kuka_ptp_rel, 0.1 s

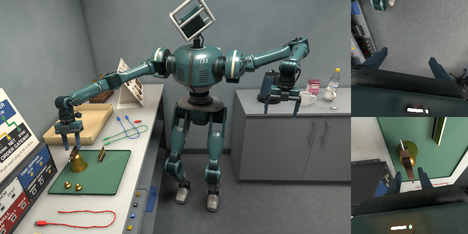R joints 80 37 -67 32 -101 79 150, 652 -434 124, 24 11 -96, -39 92 1, 43. L joints 34 113 -30 119 109 -86 16, 295 454 236, 0 0 -100, 0 100 0, 110. Torso joints 381. Base. Camera 1318 325 750, -82 -30 -49, -32 95 -4

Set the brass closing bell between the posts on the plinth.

R: PTP_REL {A1 -0.35, A2 0.33, A3 -0.09, A4 0.70, A5 -0.17, A6 -0.36, A7 0.60}
